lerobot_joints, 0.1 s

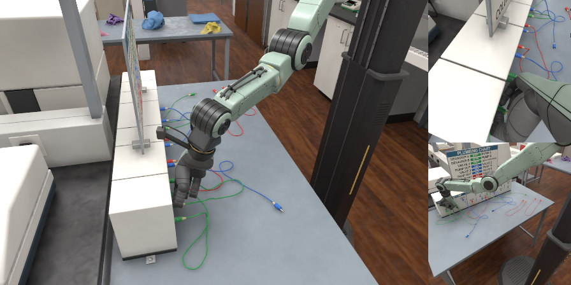R joints -40 43 42 -12 -76 144, 669 433 110, 34 55 -77, -1 -81 -58, 6, tips 22 38 128, 24 74 129, 8 52 89, -13 48 79. Torso joints 822. Base. Camera 667 951 680, -15 -80 -58, -98 18 0
{"j1.pos": -39.7, "j2.pos": 43.4, "j3.pos": 42.0, "j4.pos": -12.4, "j5.pos": -75.7, "j6.pos": 144.3, "grip.pos": 5, "thumb_x.pos": 22.3, "thumb_y.pos": 38.1, "thumb_z.pos": 127.7, "index_x.pos": 24.0, "index_y.pos": 74.3, "index_z.pos": 129.4, "middle_x.pos": 8.2, "middle_y.pos": 52.4, "middle_z.pos": 88.6, "ring_x.pos": -13.4, "ring_y.pos": 48.2, "ring_z.pos": 78.6, "t1.pos": 822.2, "forward.pos": 0.0, "left.pos": 0.0, "turn_left.pos": 0.0}

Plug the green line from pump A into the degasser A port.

{"j1.pos": -39.9, "j2.pos": 41.8, "j3.pos": 45.6, "j4.pos": -12.3, "j5.pos": -77.7, "j6.pos": 144.0, "grip.pos": 0, "thumb_x.pos": 23.8, "thumb_y.pos": 50.9, "thumb_z.pos": 122.1, "index_x.pos": 26.5, "index_y.pos": 60.7, "index_z.pos": 123.8, "middle_x.pos": 8.2, "middle_y.pos": 52.5, "middle_z.pos": 84.8, "ring_x.pos": -13.4, "ring_y.pos": 48.4, "ring_z.pos": 75.4, "t1.pos": 822.2, "forward.pos": 0.0, "left.pos": 0.0, "turn_left.pos": 0.0}
